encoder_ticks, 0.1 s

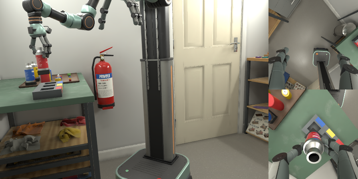R joints 23 10 83 10 -108 -98, 531 -304 1042, -2 1 -100, -12 99 1, 41, tips 0 -30 145, 12 28 147, -12 30 147. L joints 39 -1 77 -1 -115 90, 596 232 1135, 0 0 -100, 0 -100 0, 126, tips 0 75 145, 12 -74 147, -12 -74 147. Torso joints 945. Base. Camera 1196 676 1058, -82 -54 -20, -54 84 -6
2311,2163,2998,2165,822,934,41,0,-30,145,12,28,147,-12,30,147,2489,2040,2920,2040,737,3073,126,0,75,145,12,-74,147,-12,-74,147,945,0,0,2048

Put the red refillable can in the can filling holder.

2365,2083,2925,2089,846,951,27,0,-14,141,12,16,144,-12,16,144,2488,2040,2921,2041,736,3074,126,0,75,145,12,-74,147,-12,-74,147,945,0,0,2048
